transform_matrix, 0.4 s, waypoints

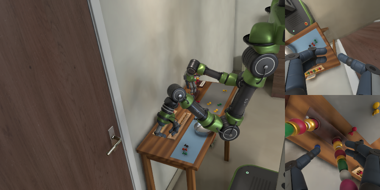R 606 -188 873, 1 2 -100, -74 67 1, 60, tips 0 -39 138, 12 38 139, -12 38 139. L 420 489 1029, 0 0 -100, 50 86 0, 24, tips 0 21 130, 12 -21 130, -12 -20 131. Base. Camera -116 1335 1880, 52 -68 -51, -83 -53 -15
right matrix: -0.673 -0.739 0.007 0.606 -0.739 0.673 0.020 -0.188 -0.019 0.008 -1.000 0.873; gripper: 0.060; thumb: 0.000 -0.039 0.138; index: 0.012 0.038 0.139; middle: -0.012 0.038 0.139
left matrix: -0.864 0.503 0.003 0.420 0.503 0.864 -0.005 0.489 -0.005 -0.002 -1.000 1.029; gripper: 0.024; thumb: 0.000 0.021 0.130; index: 0.012 -0.021 0.130; middle: -0.012 -0.020 0.131
base: 0.000 0.000 0.000

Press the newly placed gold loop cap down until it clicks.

right matrix: -0.674 -0.739 0.001 0.607 -0.739 0.674 0.006 -0.188 -0.005 0.004 -1.000 0.878; index: 0.012 0.037 0.138
left matrix: -0.864 0.503 0.000 0.424 0.503 0.864 -0.003 0.488 -0.002 -0.003 -1.000 1.029; middle: -0.012 -0.020 0.130
